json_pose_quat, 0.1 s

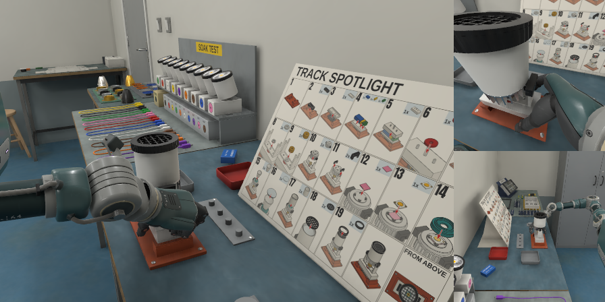R 457 -316 50, -8 57 -82, 99 13 0, 90, tips 15 -6 125, 24 99 126, 6 98 126, -10 41 61, -22 39 55. Base. Camera 395 -949 422, 26 90 -34, 96 -29 -3
{"arm": {"position": [0.457, -0.316, 0.050], "rotation": [0.226, -0.629, -0.717, -0.197], "gripper": 0.090, "thumb": [0.015, -0.006, 0.125], "index": [0.024, 0.099, 0.126], "middle": [0.006, 0.098, 0.126], "ring": [-0.010, 0.041, 0.061], "little": [-0.022, 0.039, 0.055]}, "base": [0.000, 0.000, 0.000]}

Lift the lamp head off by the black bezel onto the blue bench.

{"arm": {"position": [0.458, -0.322, 0.059], "gripper": 0.096, "thumb": [0.015, -0.013, 0.123], "index": [0.023, 0.105, 0.125], "middle": [0.006, 0.107, 0.125], "ring": [-0.010, 0.040, 0.065], "little": [-0.021, 0.039, 0.059]}}
